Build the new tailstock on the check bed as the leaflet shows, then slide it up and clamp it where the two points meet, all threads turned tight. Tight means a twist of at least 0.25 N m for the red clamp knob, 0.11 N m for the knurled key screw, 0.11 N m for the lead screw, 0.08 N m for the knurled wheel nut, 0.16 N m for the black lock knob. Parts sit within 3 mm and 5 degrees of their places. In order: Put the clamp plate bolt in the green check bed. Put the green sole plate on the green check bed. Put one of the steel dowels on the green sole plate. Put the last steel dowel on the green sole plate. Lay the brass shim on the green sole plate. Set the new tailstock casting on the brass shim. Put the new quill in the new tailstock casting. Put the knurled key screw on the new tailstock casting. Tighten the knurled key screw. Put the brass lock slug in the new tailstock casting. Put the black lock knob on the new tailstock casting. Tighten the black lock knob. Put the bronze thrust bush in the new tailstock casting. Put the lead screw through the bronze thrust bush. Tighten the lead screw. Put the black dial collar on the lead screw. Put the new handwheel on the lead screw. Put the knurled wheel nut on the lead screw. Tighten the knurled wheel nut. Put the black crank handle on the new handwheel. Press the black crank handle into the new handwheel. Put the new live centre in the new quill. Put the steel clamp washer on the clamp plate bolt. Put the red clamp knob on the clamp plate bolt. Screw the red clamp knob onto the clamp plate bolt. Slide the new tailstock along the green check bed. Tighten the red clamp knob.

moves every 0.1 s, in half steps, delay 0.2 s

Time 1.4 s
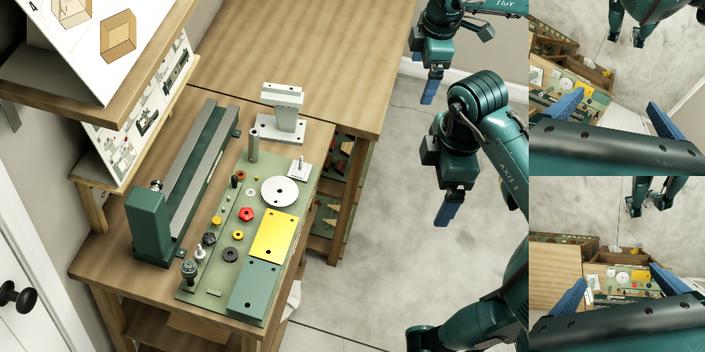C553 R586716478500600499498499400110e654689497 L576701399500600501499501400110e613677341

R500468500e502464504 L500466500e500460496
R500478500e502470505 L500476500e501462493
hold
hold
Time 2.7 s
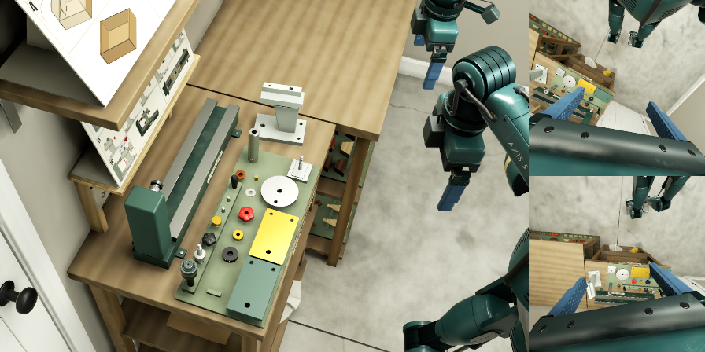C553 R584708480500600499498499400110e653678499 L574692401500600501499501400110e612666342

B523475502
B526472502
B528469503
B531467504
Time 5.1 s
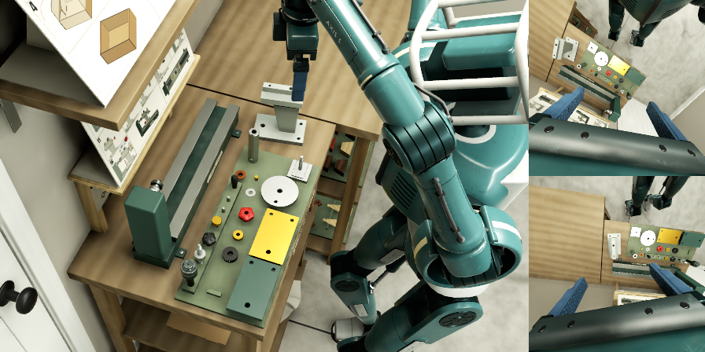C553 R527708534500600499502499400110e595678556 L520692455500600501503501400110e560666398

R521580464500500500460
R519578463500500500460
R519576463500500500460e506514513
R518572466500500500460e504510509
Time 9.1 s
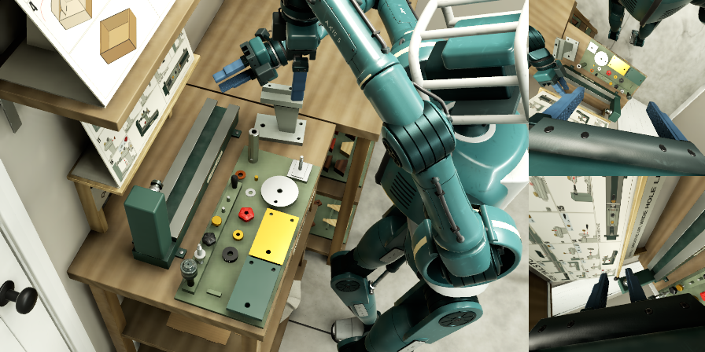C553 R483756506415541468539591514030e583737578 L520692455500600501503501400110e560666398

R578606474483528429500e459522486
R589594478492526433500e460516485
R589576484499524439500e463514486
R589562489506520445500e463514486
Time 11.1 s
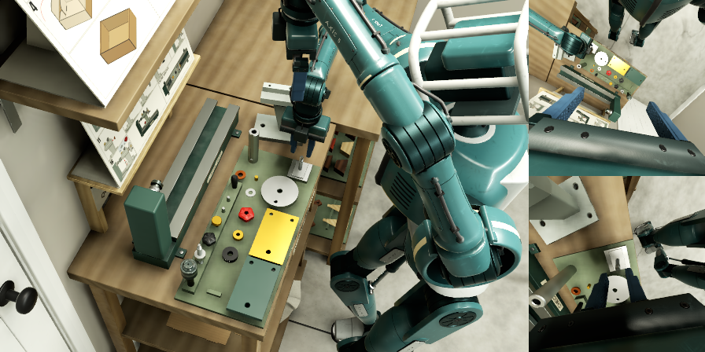C553 R535807501500600499594500467030e564749571 L520692455500600501503501400110e560666398

hold
hold
R501508497502500499500
R502518495e489500496
R503522497e493502494
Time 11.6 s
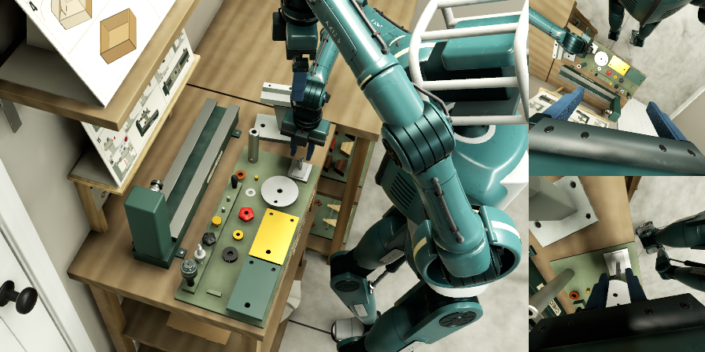C553 R535810502499600500594501467030e565750571 L520692455500600501503501400110e560666398

R501522497499500498500
R502524499
R500524500
R500520500
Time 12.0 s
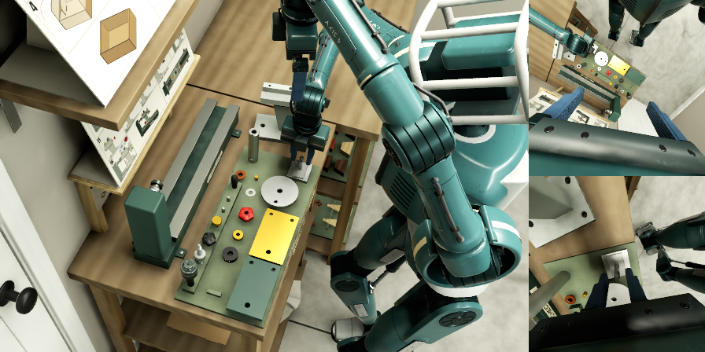C553 R535815501500600500594500467030e563751570 L520692455500600501503501400110e560666398

R500512500
R500506500
R500502500
hold
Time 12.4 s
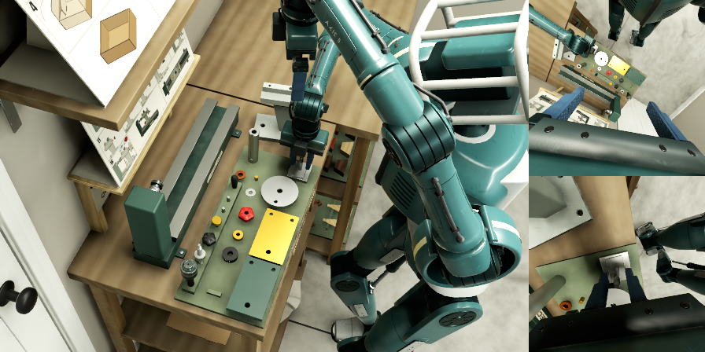C553 R535819501501600500594499467030e563753570 L520692455500600501503501400110e560666398

R500500500500500500470
hold
hold
hold
hold
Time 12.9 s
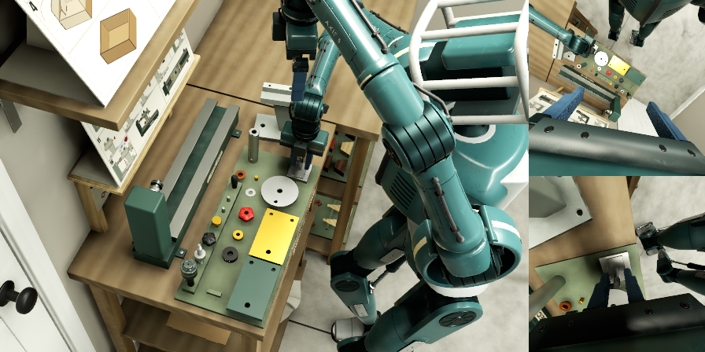C553 R535819501501600500594500467021e563753570 L520692455500600501503501400110e560666398

hold
hold
hold
R500488500
R500474500
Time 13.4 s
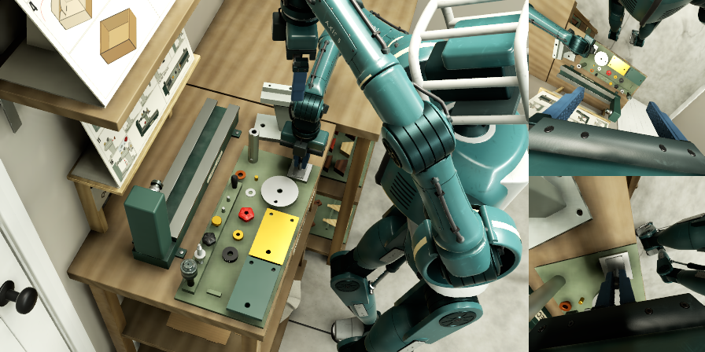C553 R535819501500600500594500467009e563753570 L520692455500600501503501400110e560666398

R500462500
R498452501
R494442507
R487434515
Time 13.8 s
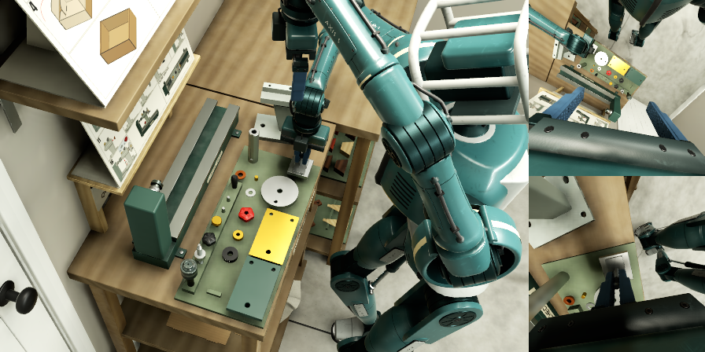C553 R536813501501600500594499467009e563752571 L520692455500600501503501400110e560666398

R475424528
R463418541
R455418546501500502500
R450422549
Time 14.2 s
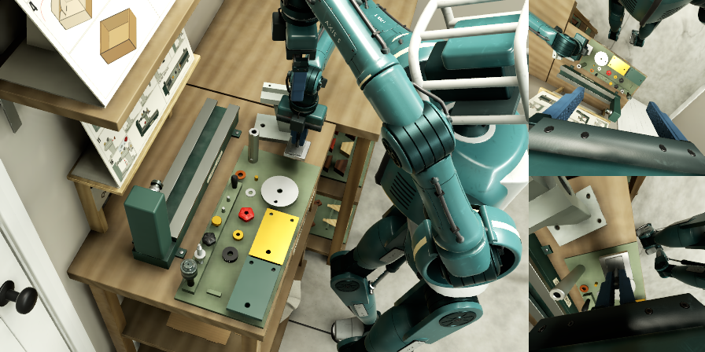C553 R531798506501600500594499467009e565745573 L520692455500600501503501400110e560666398

R447430552
R443436558
R439446565
R439456569
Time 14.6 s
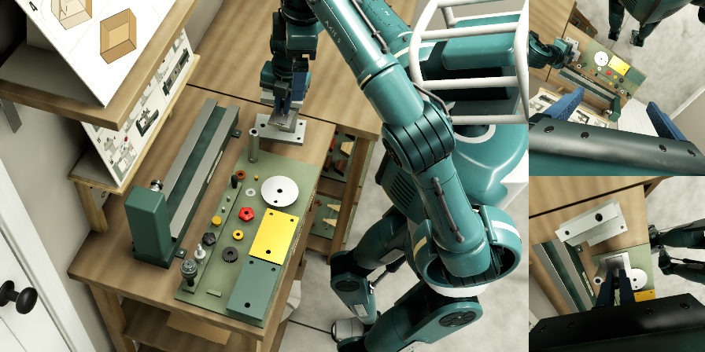C553 R520781517501600500594499467009e568739574 L520692455500600501503501400110e560666398

R438472578501500502500
R440488582
R444508584
R447526583
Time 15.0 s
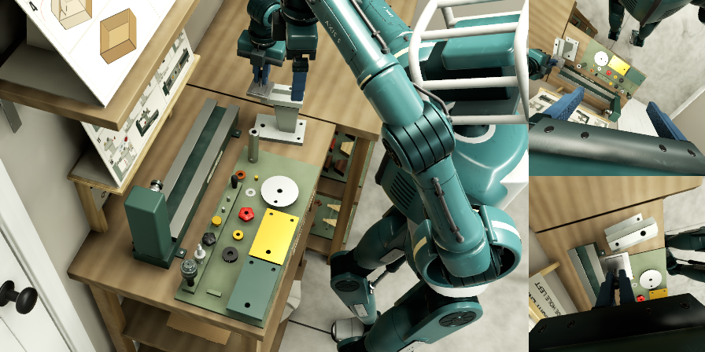C553 R506774534501600500594499467009e567738574 L520692455500600501503501400110e560666398

R454548578
R461564570e497504499
R467578559
R471584548501498502500
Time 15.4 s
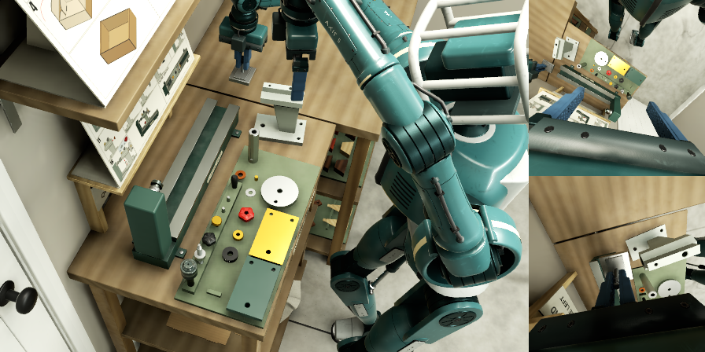C553 R496781551500600499594499467009e566739574 L520692455500600501503501400110e560666398

R473594534
R475594522
R481580511503500501500
R488558503
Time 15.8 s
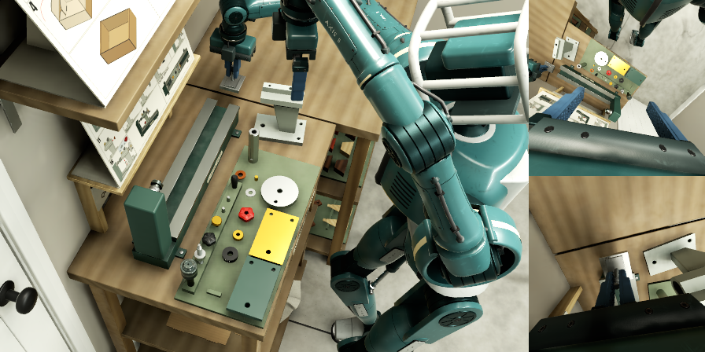C553 R489801561500600499595500468009e565742573 L520692455500600501503501400110e560666398

R496530500
hold
R499498498
hold
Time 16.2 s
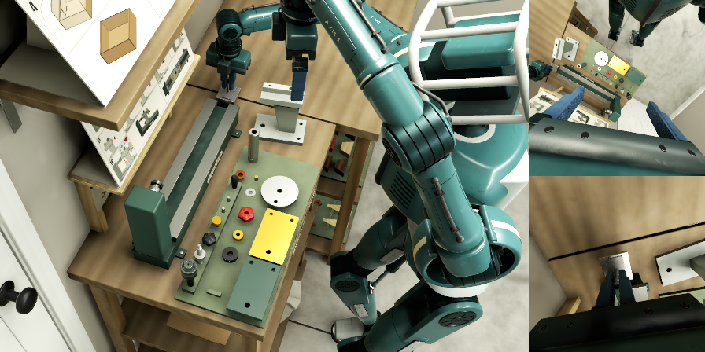C553 R487811562500600500595500468009e562747571 L520692455500600501503501400110e560666398

hold
hold
R501498497
R499498492
R500498489
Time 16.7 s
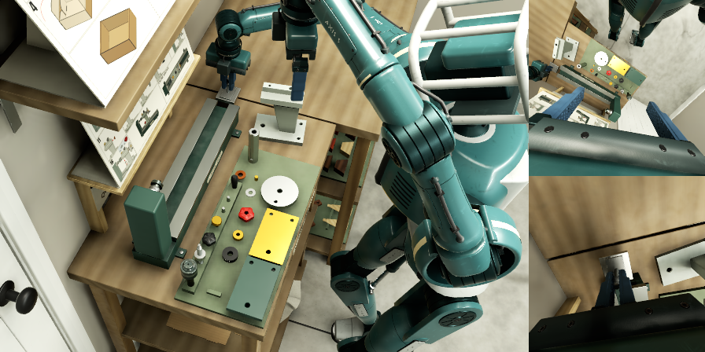C553 R487812562500600500595500468009e561747571 L520692455500600501503500400110e560666398

R500496489502500499500
R500496489
R499496487
R497498488
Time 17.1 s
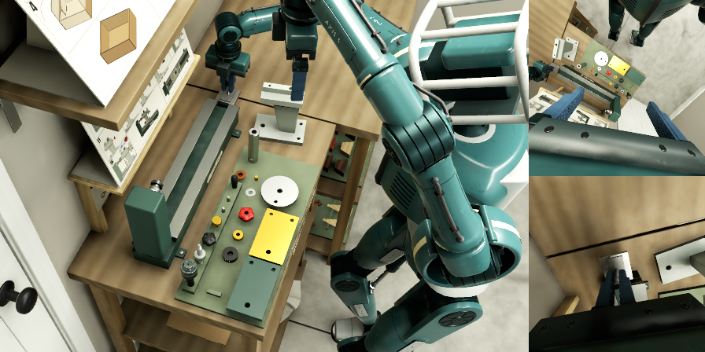C553 R487812560500600501595500468009e561747570 L520692455500600500503500400110e560666398

R497498488
R497496488
R496496486
R494494487
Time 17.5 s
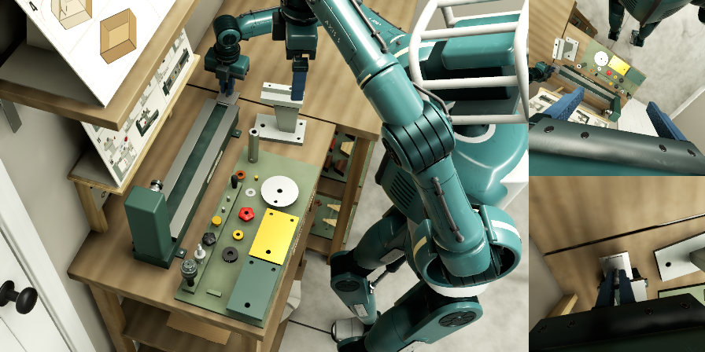C553 R486812558501600502595500468009e560747570 L520692455500600500503500400110e560666398

R500496500500500500500
R500496500498500501500
hold
hold
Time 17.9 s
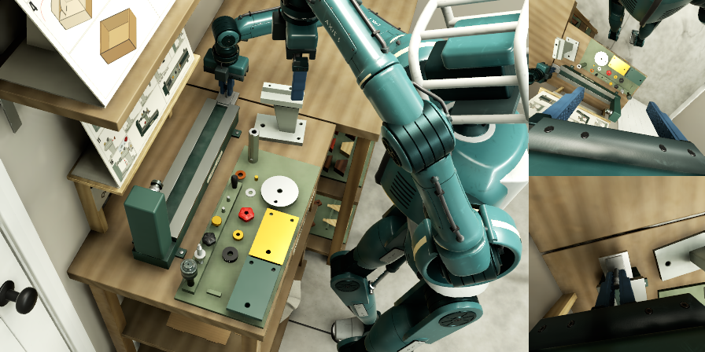C553 R486812557501600502595500468009e559748569 L520692455500600500503500400110e560666398

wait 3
R498496496498500501500
R499496492
R496496486
R494496483496500502500
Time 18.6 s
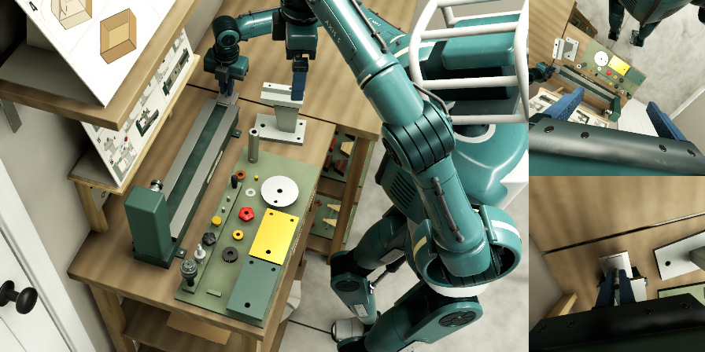C553 R486812557501600502595500468009e559748569 L520692455500600500503500400110e560666398

R494496481
R502498499500500500500
hold
hold
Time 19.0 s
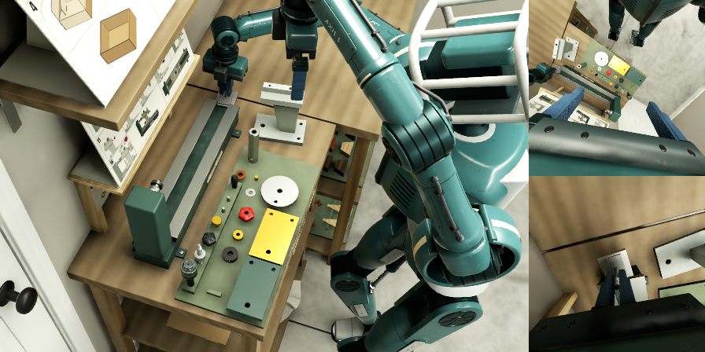C553 R485811556501600502595500468009e559748569 L520692455500600500503500400110e560666398

hold
hold
hold
R504498498498498501500
R504498494
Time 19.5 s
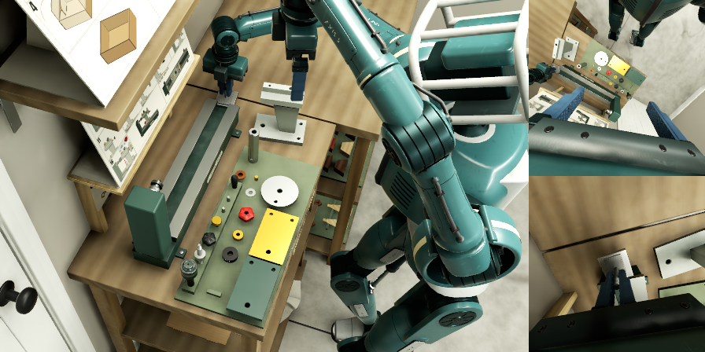C553 R485811556501600502595500468009e559748569 L520692455500600500503500400110e560666398

R501500488
R501500487
hold
R502498499
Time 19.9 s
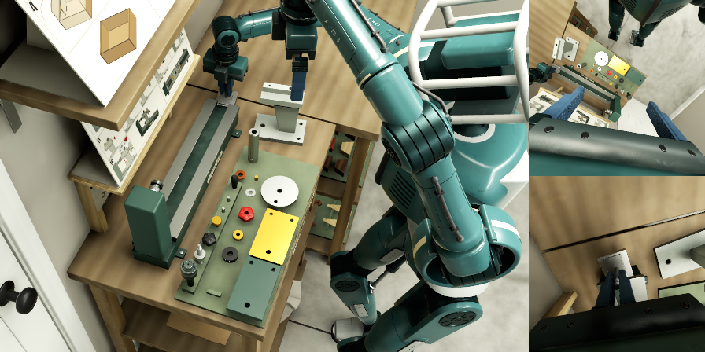C553 R485811556500600501595500468009e559748569 L520692455500600500503500400110e560666398

hold
hold
R501498497500500500500
hold
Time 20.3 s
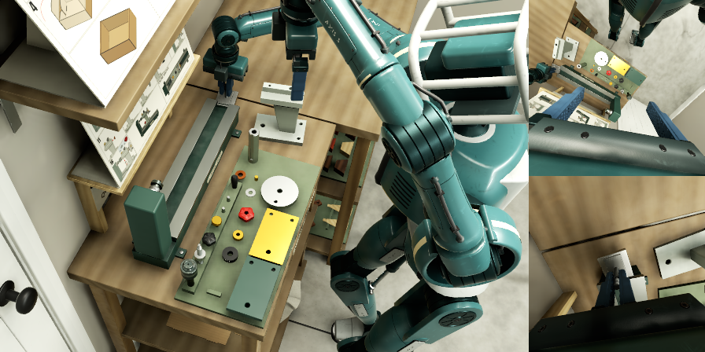C553 R485811556500600501595500468009e559748569 L520692455500600500503500400110e560666398

hold
R502498495
R500498491
R498500486
R500500485497500499500
R500500485
R501498497498500501500
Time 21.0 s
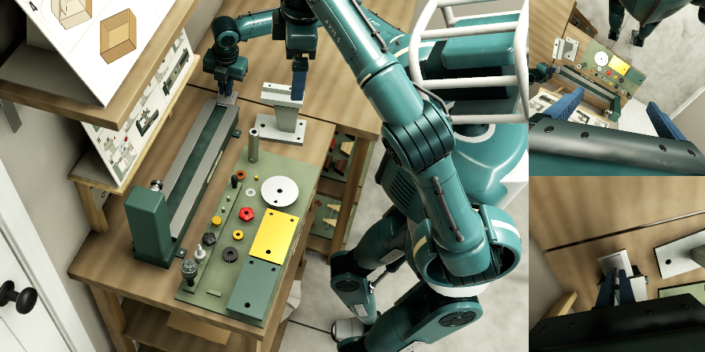C553 R485811556501600502595500468009e559748569 L520692455500600500503500400110e560666398

hold
R501498497
hold
hold
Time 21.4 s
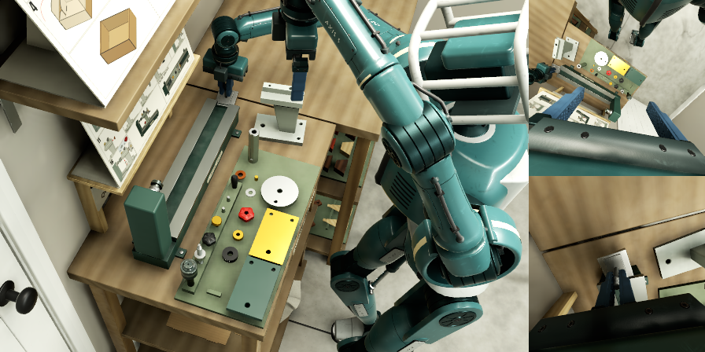C553 R485811556501600502595500468009e559748569 L520692455500600500503500400110e560666398

hold
R501498493498498501500
R500498489
R500498485
R499498483
R502498499498500501500
R502498499
hold
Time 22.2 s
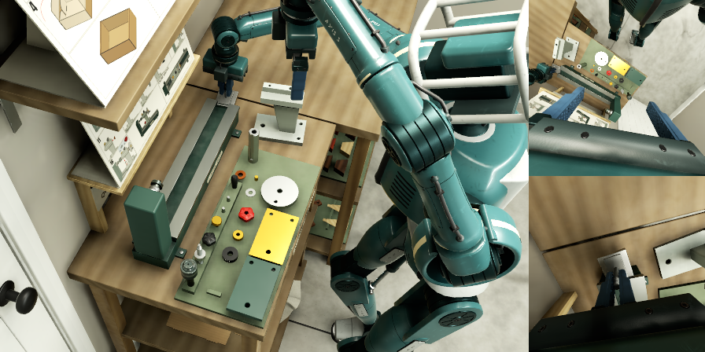C553 R485811556501600502595500468009e559748569 L520692455500600500503500400110e560666398

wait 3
R502498495
R500498491
R499498487
R497498484
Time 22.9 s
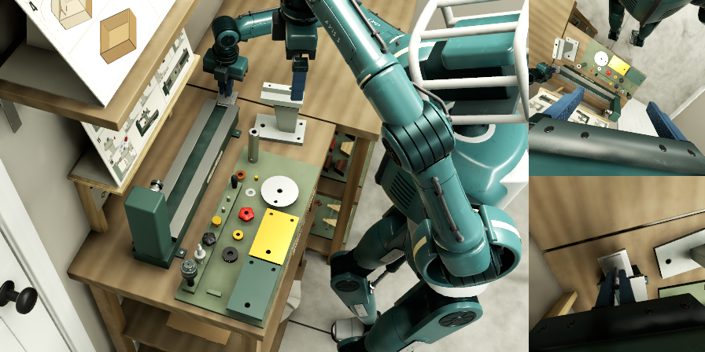C553 R485811556500600501595500468009e559748569 L520692455500600500503500400110e560666398

hold
R501498497498500501500
R501498497498498501500
R501498497
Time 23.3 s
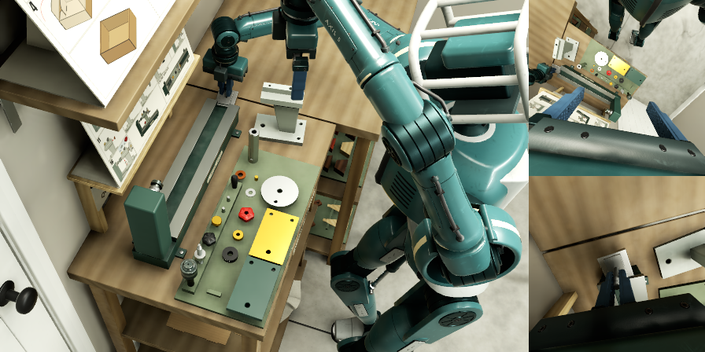C553 R485811556501600502594500467009e559748569 L520692455500600500503500400110e560666398

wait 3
R502498495497498499500
R500498491
R498498486
R499498483
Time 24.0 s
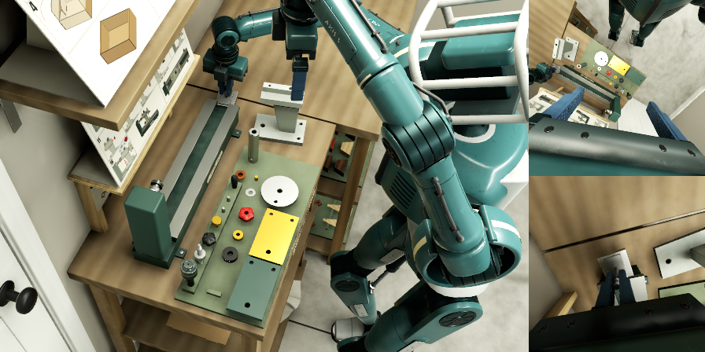C553 R485811556501600501595500468009e559748569 L520692455500600500503500400110e560666398

R502496499500500500500
R502498499498500501500
hold
hold
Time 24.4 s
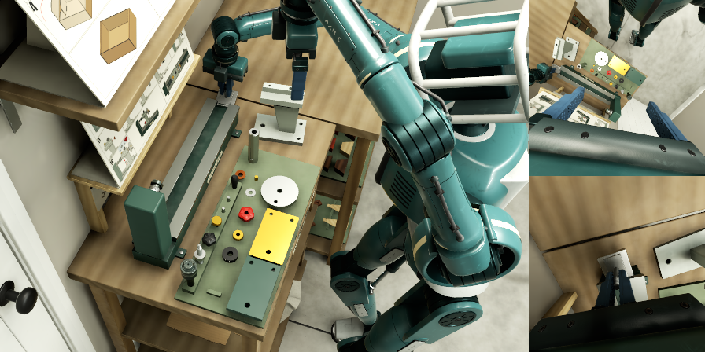C553 R485811556501600502595500468009e559748569 L520692455500600500503500400110e560666398

hold
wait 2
R501498493500498500500
R499498487
R497498484
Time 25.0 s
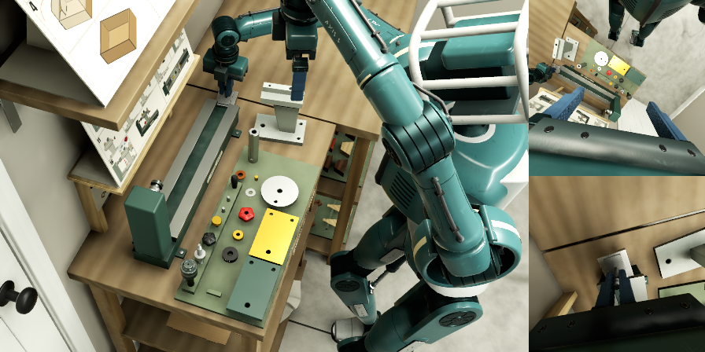C553 R485811556500600501595500468009e559748569 L520692455500600500503500400110e560666398

hold
R501496497500500500500
R501498497498500501500
hold
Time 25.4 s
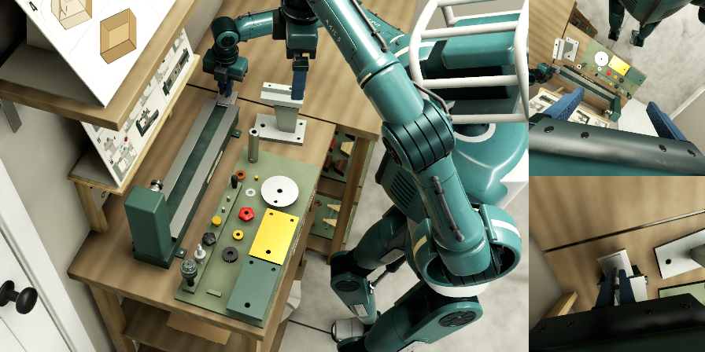C553 R485811556501600503595500468009e559748569 L520692455500600500503500400110e560666398

hold
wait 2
R500498496498498501500
R500498491
R496498486
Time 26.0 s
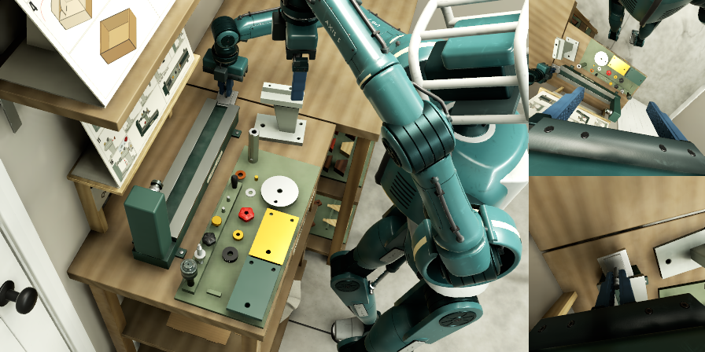C553 R485811556501600502595500468009e559748569 L520692455500600500503500400110e560666398

R495498485
R495498485
R495498485496500502500
R499496498500500500500
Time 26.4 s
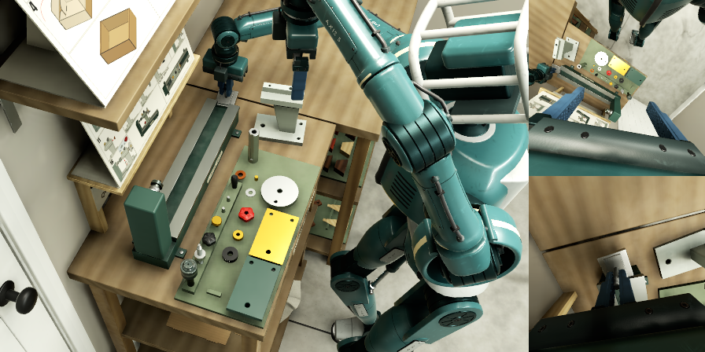C553 R485811556501600502595500468009e559748569 L520692455500600500503500400110e560666398

R501498497498498501500
hold
hold
hold
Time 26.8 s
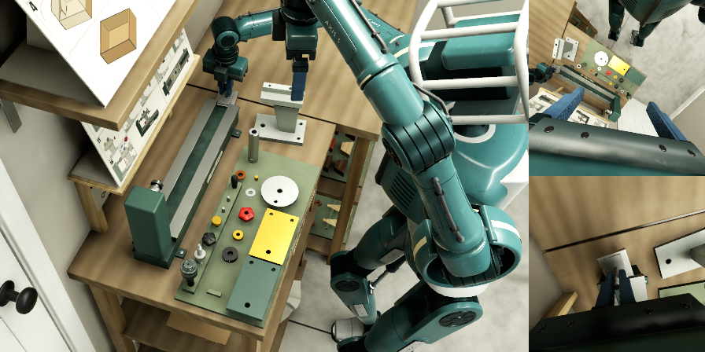C553 R485811556501600502595500468009e559748569 L520692455500600501503500400110e560666398

hold
R502498495496500500500
R502500495494504501500
R503500497494506501500
R503498497494508501500
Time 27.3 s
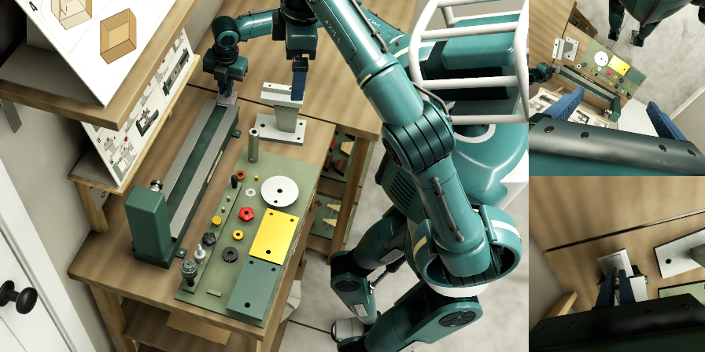C553 R485811556500600501595500468009e559748569 L520692455500600500503500400110e560666398

R502498499494508501500
R502498499492508501500
R502498499495506502500
R501498497496504502500
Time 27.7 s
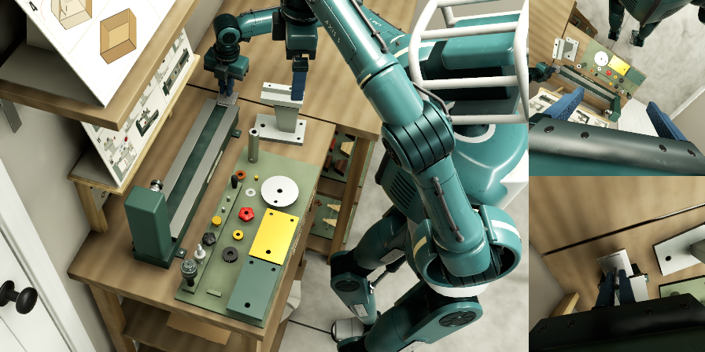C553 R486812556499600497593499462009e560748570 L520692455500600500503500400110e560666398

hold
hold
hold
R499498498498502501500
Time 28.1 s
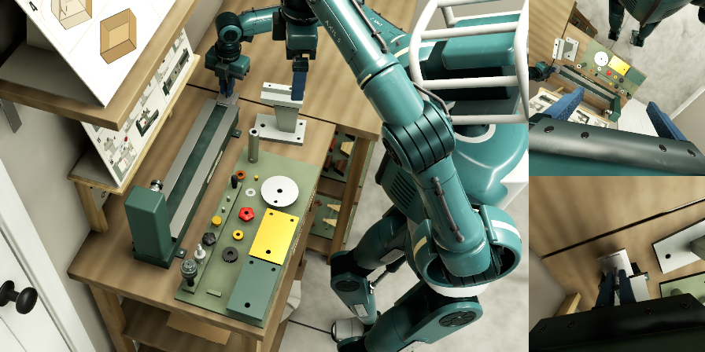C553 R486812557498600494591499459009e561748570 L520692455500600500503500400110e560666398

hold
R497496499500504500500
hold
hold
hold
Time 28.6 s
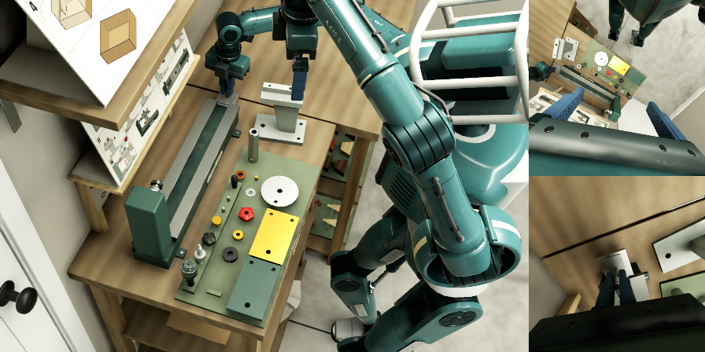C553 R486812557498600494591499458009e561748570 L520692455500600500503500400110e560666398

R498498495
R498498490498500501500
R498498486
R496498482
R502498499500500500500
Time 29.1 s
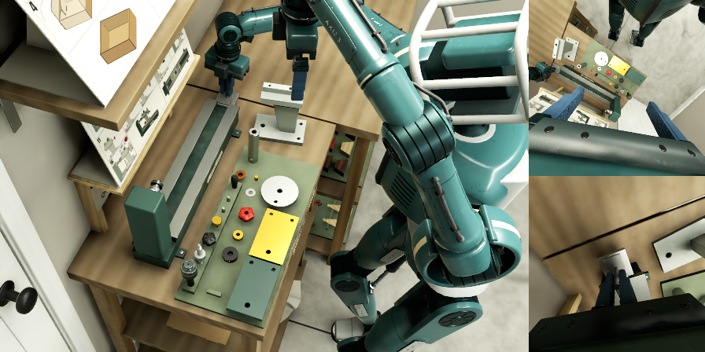C553 R486812557498600494590499457009e561748570 L520692455500600500503500400110e560666398

R503498501497500499500
hold
hold
hold
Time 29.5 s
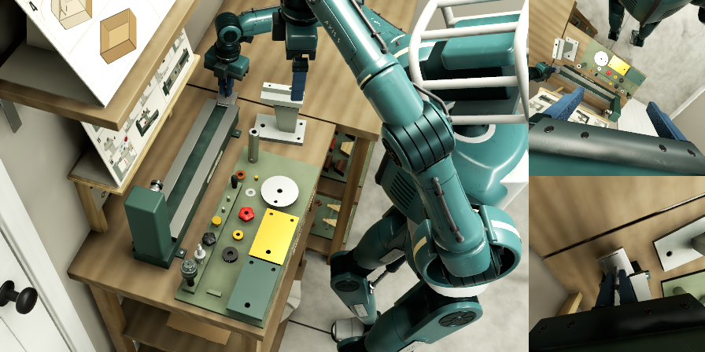C553 R485812556498600494590500457009e561748570 L520692455500600501503501400110e560666398

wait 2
R502498495
R500500491
R501500487499498498500
R499500483499498498500
